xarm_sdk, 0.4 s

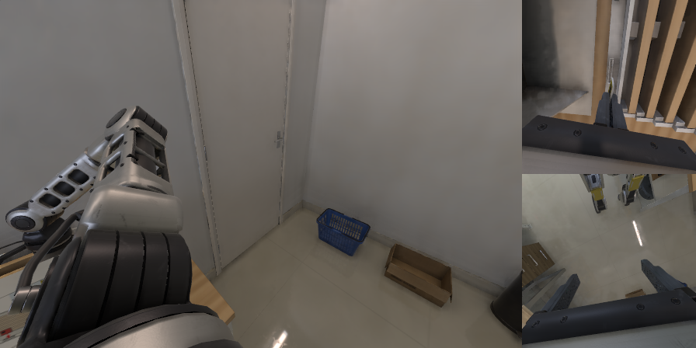R 323 -110 404, 0 0 -100, 0 100 0, 110. L -140 597 118, -5 -2 -100, -5 100 -1, 2. Base. Head 55 25. Camera 93 76 562, 52 74 -42, 82 -57 0
right.set_servo_cartesian([323.5, -109.8, 404.3, 179.9, 0.0, 180.0])
right.set_gripper_position(850)
left.set_servo_cartesian([-139.5, 597.1, 118.4, -179.2, -3.1, -177.2])
left.set_gripper_position(15)
base.move(0.0, 0.0, 0.0)
head.move(55.1, 25.0)

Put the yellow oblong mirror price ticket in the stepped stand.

right.set_servo_cartesian([323.5, -109.9, 404.3, 179.9, 0.0, 180.0])
left.set_servo_cartesian([-166.0, 588.1, 87.3, -179.9, -4.3, -169.3])
left.set_gripper_position(0)
base.move(-0.2, 0.0, 0.0)
